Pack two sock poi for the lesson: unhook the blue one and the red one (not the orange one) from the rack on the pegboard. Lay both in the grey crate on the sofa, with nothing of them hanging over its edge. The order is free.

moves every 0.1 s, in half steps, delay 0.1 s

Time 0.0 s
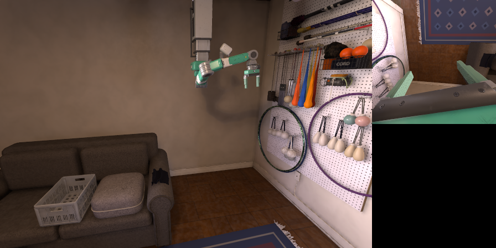C516 R628524590509600497410507458110e539488596

hold
R500494500
R500480500e500482500
R500464500e500464500
R500456500e500454500
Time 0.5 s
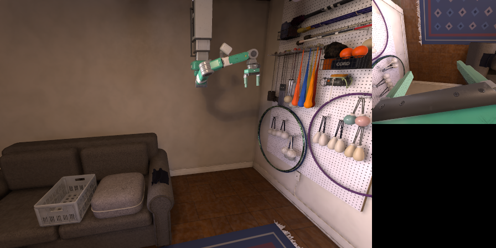C516 R628521590509600497410507458110e539487596

R500460500e500458500
R500472500e500468500
hold
hold
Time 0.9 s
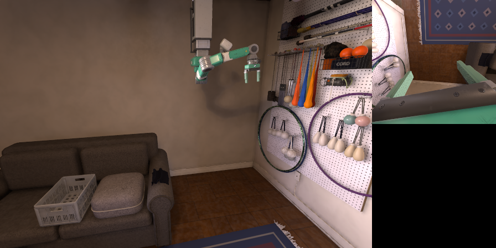C516 R628514590509600497410507458110e539478596

hold
hold
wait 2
B505500500
B515500500
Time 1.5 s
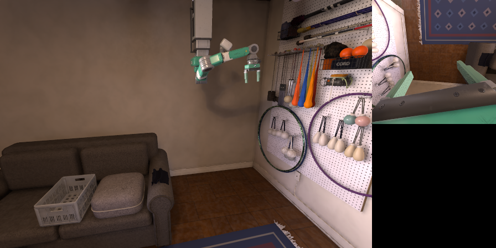C516 R628514590509600497410507458110e539478596

B527500500
B539500499
B550500499
B558500499
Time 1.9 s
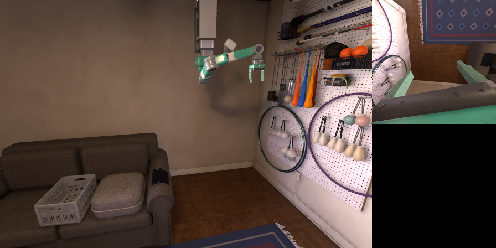C516 R640514592509600497410507458110e548478597

B563500499
B566500499
B566500499
B565500500
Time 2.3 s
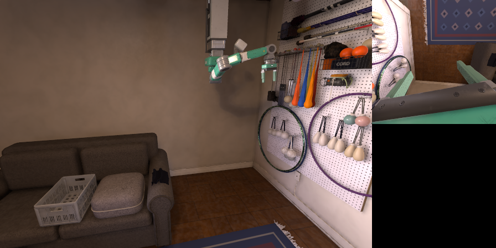C516 R666514596509600497409507458110e574478602

B559500500
B553500499
B543500499
B533501499
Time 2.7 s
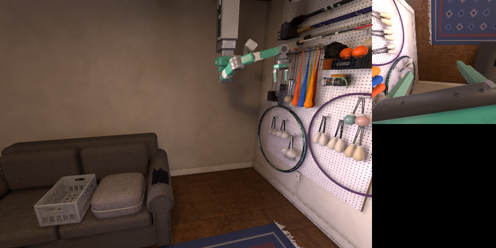C516 R690514600509600497409507458110e599478606

B521501500
hold
hold
hold
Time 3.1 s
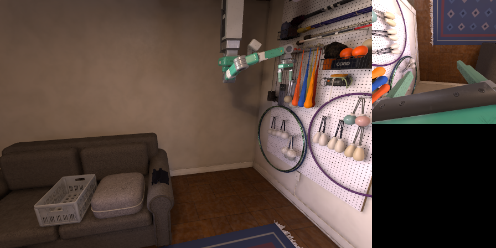C516 R697514602509600497409507458110e609478608

hold
hold
hold
R507492508499496496500
R515480520495492491495
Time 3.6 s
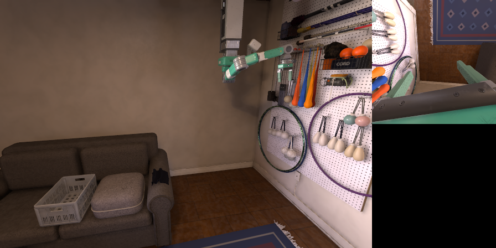C516 R697514602509600497409507458110e608478608

R527464537491488486500
R536452549487482481492
R541444558486478477500e504478507
R544440561485478475496e505476509
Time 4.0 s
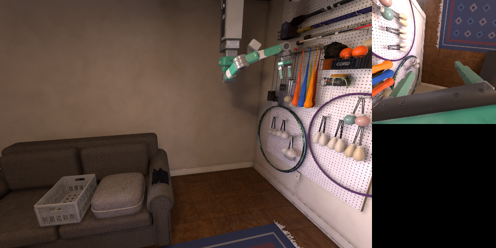C516 R703506610521597491415513448101e609476609

R545436565485478474500e510478509
R545436565485476474496e513482508
R545436565485476474500e515482508
R545438565485476475496e525492504
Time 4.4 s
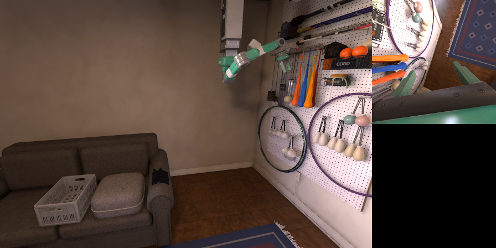C516 R712492623540590485428521433093e611471611

R545436565485476475500e531496504
R545436565485476475496e530492507
R545436565485476474500e537502504
R546434567485476474496e547510503
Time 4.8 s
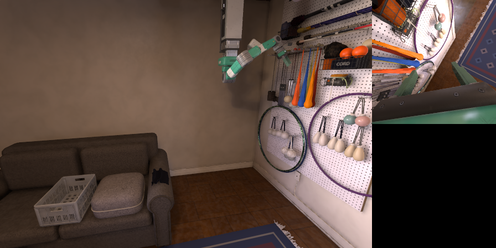C516 R722479637557580484445523420085e616469612

R544434567485478474500
R544436567485478474496
R544436567485476474500
R545434569485476475496
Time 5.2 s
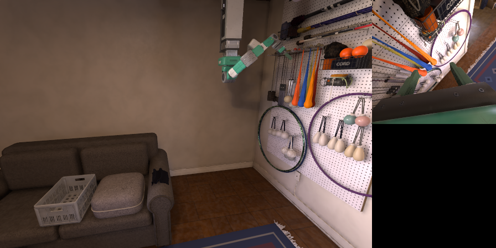C516 R731466651573567486463522410077e625469614

R542434568485476475500e546496516
R542434568485476474496e548500517
R542434568486476471500e561514517
R543434570485478474496e560510522
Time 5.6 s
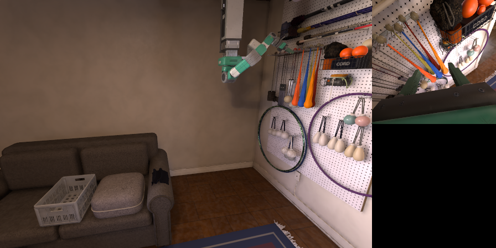C516 R740452665585551494483517403069e634467617

R543434570485478474500e551500525
R540434569485478474497e541490526
R538436567485476474500e538490525
R536440562488478477500e544502525
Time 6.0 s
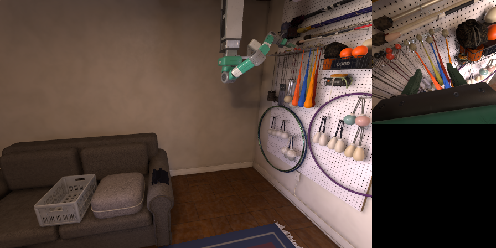C516 R748438679594535503501508400062e645467622

R529454547492484482500e539508521
R519470532494490487500
R510486516496494493500
R504496505499498496497
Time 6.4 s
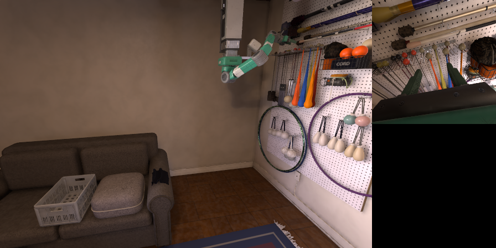C516 R753430688596525511512500401062e653467627

R502502499501500497497
R500502500500500500500
R500500500
hold
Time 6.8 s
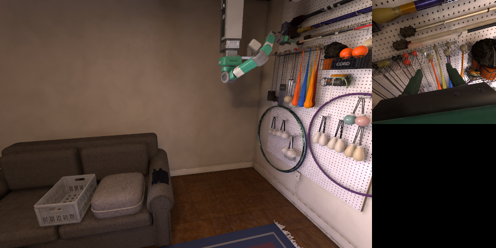C516 R754430688596524512512500401059e653467627

hold
hold
R511504502
R526508508501500502500
R548512517499500504500
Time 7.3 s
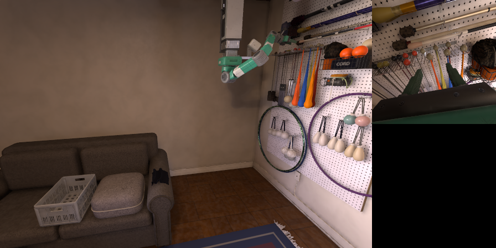C516 R755430689596525512512500401059e654467628

R563514523500502506500e551504540
R572516526500502506500e563514548
R570518525500502506500e557512548
R558516521
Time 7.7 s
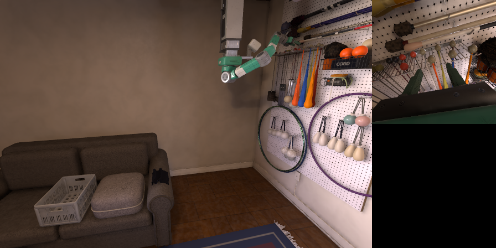C516 R768433693595529511511501401059e663468635

R539510514499500503500
R519506506
R507500502
hold
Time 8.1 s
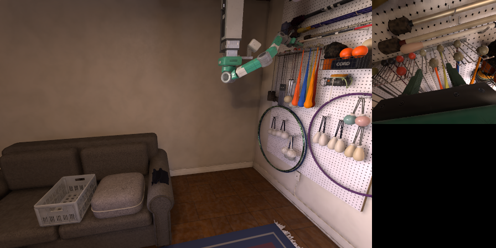C516 R775435696594531511511500401059e669468641

hold
hold
R509504501
R520508502500500500494
R534512505
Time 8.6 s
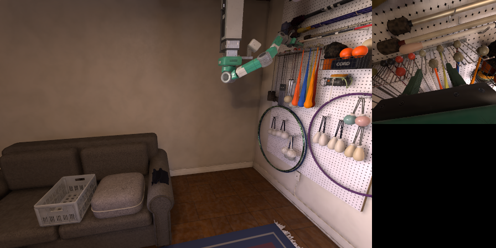C516 R776436696595531511511500401059e669469641

R542514507500500500491
R546516505
R544516506500500500497
R537512504
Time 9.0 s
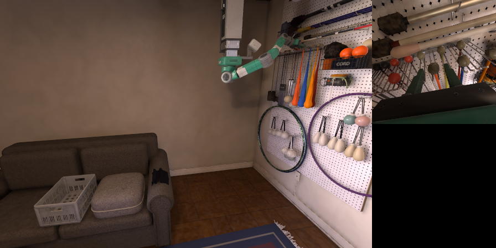C516 R785439697594531511511500401046e674470646

R527508504
R513504502
R504502501
hold
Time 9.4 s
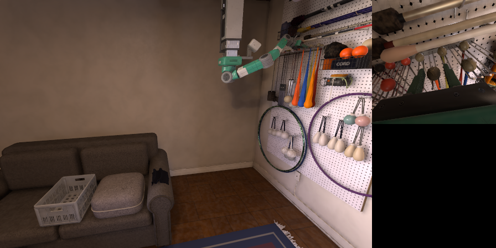C516 R790440697594531511511500401046e677471649

R500500500500500500460
R500500500500500500460
R500500500500500500460
R499502498500500500471
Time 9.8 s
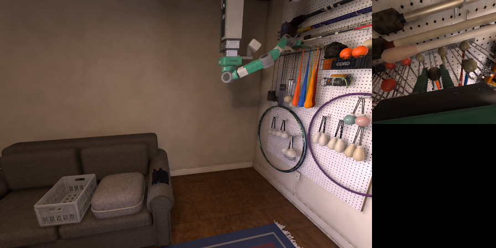C516 R790440698594531511511500401027e677471649

R500500500
hold
hold
R500478500
R497460499
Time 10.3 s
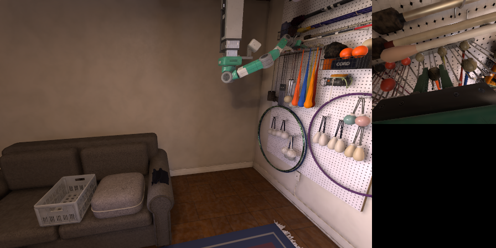C516 R790440698594531511511500401026e677471649

R489466499e501492510
R480486496e501508496
R468498492
R457498491
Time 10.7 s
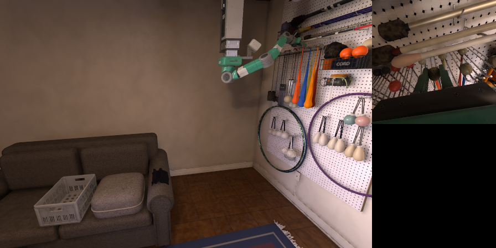C516 R787435697594531511511500401026e677470651

R453502491
R453504493501502502500
R456518489501506504500
R458532489502510506500
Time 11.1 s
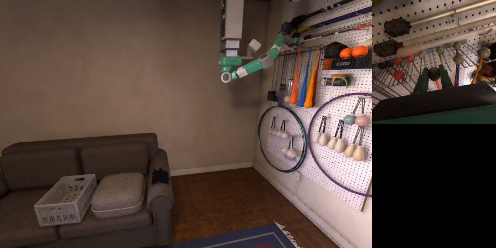C516 R777435695595531510510500401026e673471644

R451544485500514506500
R439548483501514508500
R430552480501516510500
R425552479501516510500
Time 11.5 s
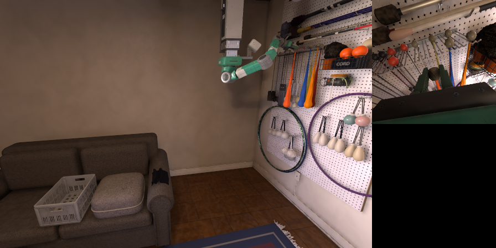C516 R766444692594535502501502400026e668474637

R425558479501518510500e464504464
R427566478502520512500
R433582476501526515500
R439594476503530516500e475496481
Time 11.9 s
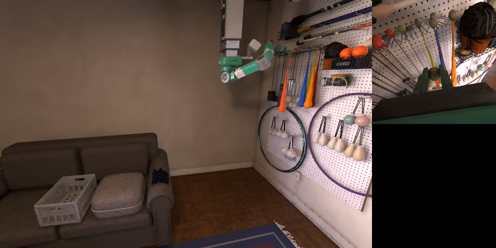C516 R751457688591541490488502401026e661476629

R446598478506532517500e481494487
R450600477506532519500e491502492
R452600478509532520500e498508494
R453600480509532520500e494498496
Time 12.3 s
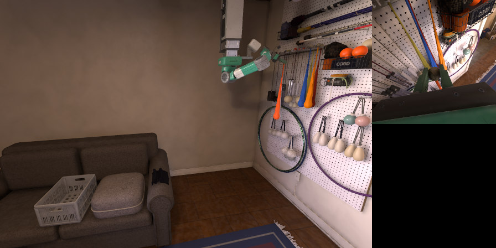C516 R740477683581551473466503406026e657476626

R454600482510532518500e485478499
R454600482510532518500e491486499
R454598482510530518500e494490500
R456596483513530519500e499494503
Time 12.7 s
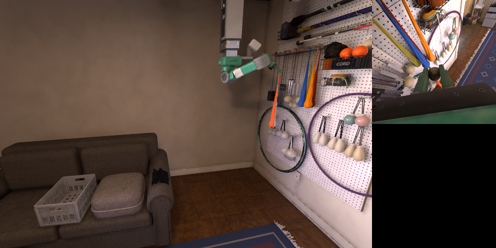C516 R730497679567562460446505416026e655475625

R459594484515532518500e503500501
R464592487517532518500e503498503
R465594489518532517500e504508501
R466592488518530515500e508522497
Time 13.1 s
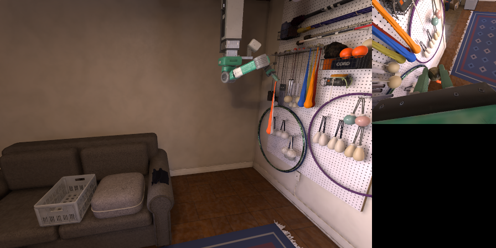C516 R722517676549574454428505431026e655474625

R467588490516528516500e506516498
R470584491516528516500e504510499
R474568492515524512500
R479556494512520511500
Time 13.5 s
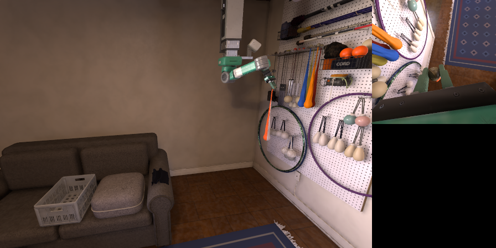C516 R716535674532583455415504448026e656477625

R482548496510516509500
R484546497509516508500e502522493
R482546496509516508500e499508496
R484544495509516508500e498494501
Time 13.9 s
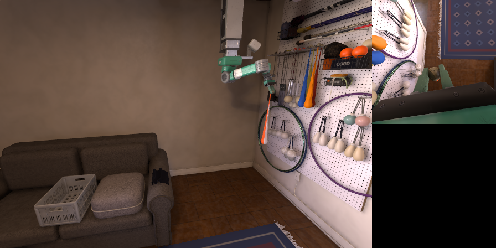C516 R712546673521588457409502459026e657483623

R486534496506512506500e497496499
R490524497506508504500e500506500
R494512500
hold
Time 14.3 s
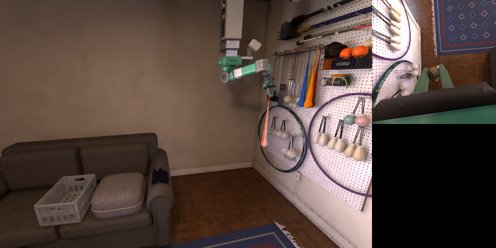C516 R709553672514591460406500466026e657483623

hold
hold
B498500499
B494499496
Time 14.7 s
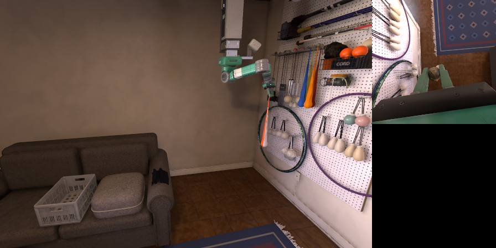C516 R709553672514591460406500466026e657484623

B489499491
R499500498 B482500485
B476500479
B469499473
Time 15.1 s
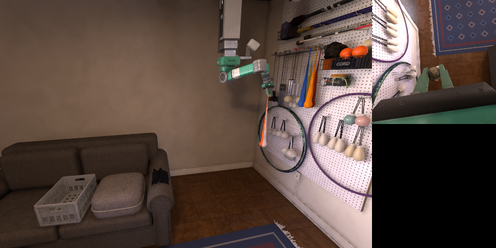C516 R703553668513591460405500469026e651484621

B463498469
B457497465
B452496460
B447494456
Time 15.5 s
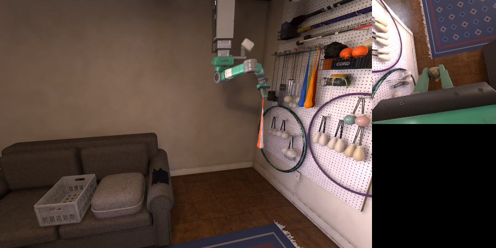C516 R684553656509591459402500478026e630484614

B442491452
B439489450
B436486448
B433482445
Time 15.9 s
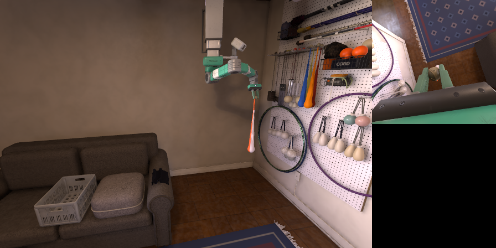C516 R654553638503591458400500492026e595484605

B431479443
B430476442
B430473441
B431469441
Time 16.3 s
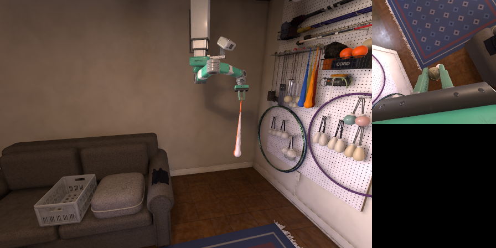C516 R614553617496591458400500509026e552484595

B434466442
B437465443
B440464445
B444463447
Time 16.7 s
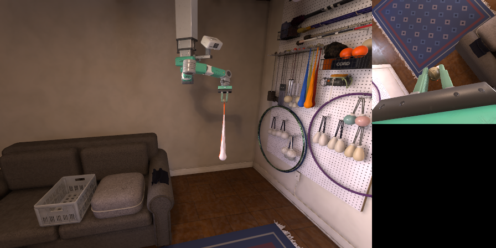C516 R572553599489591459403500526026e506484588

B449462449
B454463452
B459465456
B464467460
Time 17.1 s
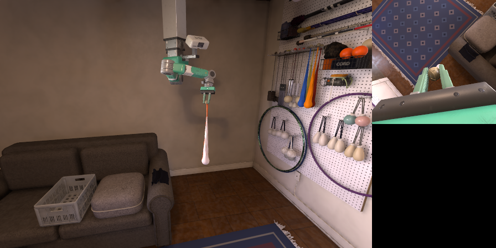C516 R534553584483591461408500540026e466484584

B469470464
B474473468
B479476473
B483481479
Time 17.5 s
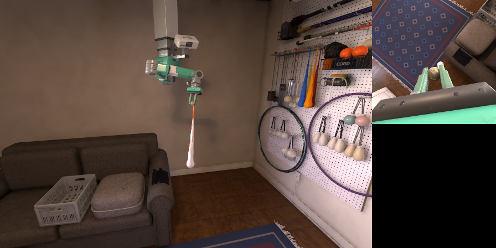C516 R507553575479591463413500549026e438484583

B487486484
B492490489
hold
B498497497
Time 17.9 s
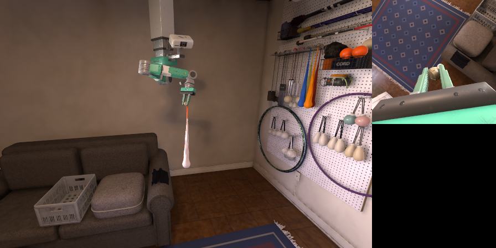C516 R496553572478591464415500553026e425484582

B496495495
B492490489
B488485484
B484479479
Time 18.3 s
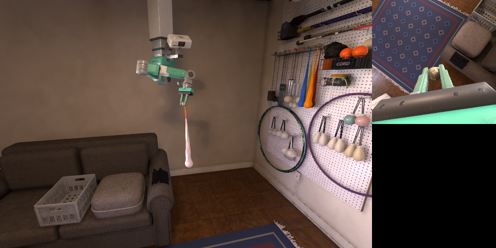C516 R491553570477591465416500555026e421484582

B481474475
B478469470
B476464466
B473459462
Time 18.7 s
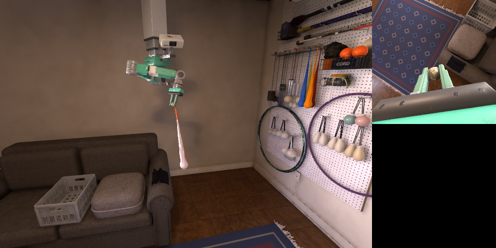C516 R469553565474591466421500561026e402484582

B472455459
B471450456
B471445453
B471440450
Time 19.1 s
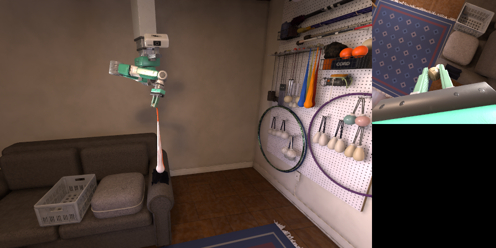C516 R434553557470591470429500570026e371484582

B471436447
B472433446
B475431446
B478429445
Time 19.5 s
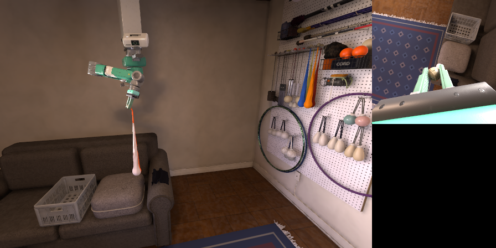C516 R388553549466591475441500580026e331484584

B481428445
B483428445
B486427445
B490429446
